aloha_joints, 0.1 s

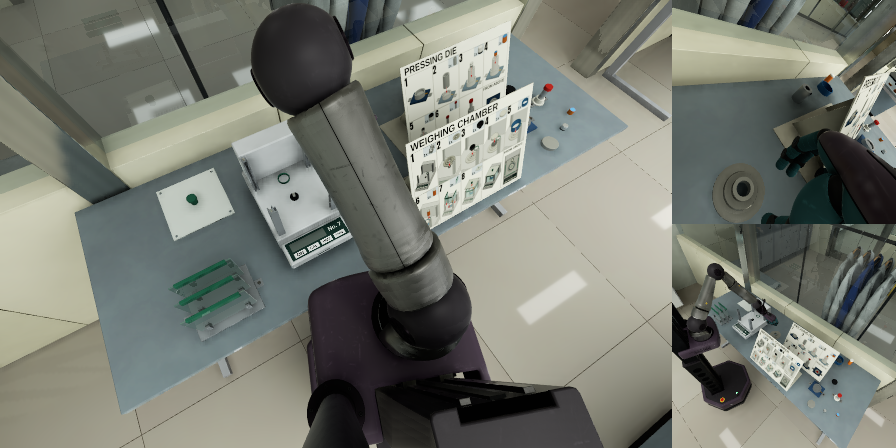R joints -31 47 -30 103 -37 13 88, 587 1 160, 0 0 -100, 77 -64 0, 48, tips 15 15 124, 24 78 125, 6 78 125, -10 40 66, -22 39 59. Torso joints 782. Base. Camera 2 145 846, 42 -7 -91, -16 -99 0
[-0.549, 0.818, -0.527, 1.804, -0.638, 0.229, 1.538, 0.50, 0.015, 0.015, 0.124, 0.024, 0.078, 0.125, 0.006, 0.078, 0.125, -0.010, 0.040, 0.066, -0.022, 0.039, 0.059, 0.782, 0.000, 0.000, 0.000]

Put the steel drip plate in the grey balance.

[-0.524, 1.033, -0.526, 1.654, -0.526, 0.280, 1.664, 0.52, 0.015, 0.015, 0.124, 0.024, 0.080, 0.125, 0.006, 0.079, 0.125, -0.010, 0.040, 0.066, -0.022, 0.039, 0.059, 0.782, 0.000, 0.000, 0.000]
